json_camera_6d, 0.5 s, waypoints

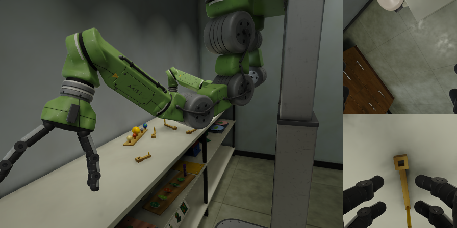R 12 -2 1321, 1 93 37, -89 18 -41, 37, tips 19 -26 147, 18 26 147, -18 26 147, -18 -26 147. L -216 115 373, -20 96 -18, 84 27 48, 126, tips 18 74 147, 18 -74 147, -18 -74 147, -18 74 147. Base. Camera 437, -7 -96 -25
{"right": {"position": [0.012, -0.002, 1.321], "rotation": [0.451, 0.326, -0.830, -0.892, 0.180, -0.414], "gripper": 0.037, "thumb": [0.019, -0.026, 0.147], "index": [0.018, 0.026, 0.147], "middle": [-0.018, 0.026, 0.147], "ring": [-0.018, -0.026, 0.147]}, "left": {"position": [-0.216, 0.115, 0.373], "rotation": [-0.506, 0.055, 0.861, 0.838, 0.266, 0.476], "gripper": 0.126, "thumb": [0.018, 0.074, 0.147], "index": [0.018, -0.074, 0.147], "middle": [-0.018, -0.074, 0.147], "ring": [-0.018, 0.074, 0.147]}, "base": [0.000, 0.000, 0.000]}

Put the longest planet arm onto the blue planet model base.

{"right": {"position": [0.012, 0.019, 1.317], "rotation": [0.551, 0.365, -0.750, -0.834, 0.225, -0.503], "gripper": 0.037, "thumb": [0.019, -0.027, 0.147], "index": [0.018, 0.027, 0.147], "middle": [-0.018, 0.026, 0.147], "ring": [-0.018, -0.026, 0.147]}, "left": {"position": [-0.217, 0.115, 0.373], "rotation": [-0.506, 0.056, 0.861, 0.838, 0.267, 0.475], "gripper": 0.126, "thumb": [0.018, 0.074, 0.147], "index": [0.018, -0.074, 0.147], "middle": [-0.018, -0.074, 0.147], "ring": [-0.018, 0.074, 0.147]}, "base": [0.000, 0.000, 0.000]}
